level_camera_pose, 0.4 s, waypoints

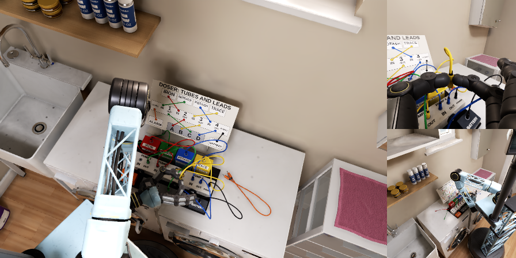R 4 1145 393, 89 1 46, 46 -1 -89, 3, tips 0 -15 158, 30 95 176, 0 11 161, -30 95 176. Base. Camera 1401, 4 88 48, 100 -5 0
R501786348589501546546499411003t500500500i500500500m500500500r500500500 B500500500

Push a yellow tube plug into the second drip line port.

R476803352589501546546499411000t500515490m500476483
